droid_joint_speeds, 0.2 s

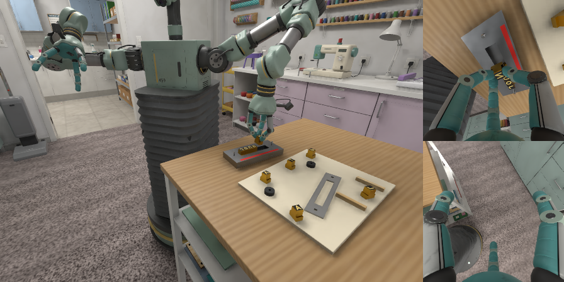R joints 87 63 -46 141 -127 109 -48, 419 -220 1070, 61 31 -73, 10 -95 -31, 142, tips 0 -82 147, 71 41 147, -71 41 147. L joints 4 122 -34 136 -92 54 63, 240 426 860, -2 -8 -100, 66 75 -8, 9, tips 0 26 146, 6 -2 145, -4 -2 147. Torso joints 272. Base. Camera 946 503 1166, -85 -31 -43, -34 94 -1

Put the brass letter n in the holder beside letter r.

[0.00, 0.00, 0.00, 0.00, 0.00, 0.00, 0.00, 0.00, 0.000, 0.000, 0.000, 0.000, 0.000, 0.000, 0.000, 0.000, 0.000, -0.10, -0.08, 0.02, -0.04, -0.11, -0.03, 0.07, 0.87, 0.000, 0.000, 0.000, 0.000, 0.000, 0.000, 0.000, 0.000, 0.000, 0.000, 0.000, 0.000, 0.00]
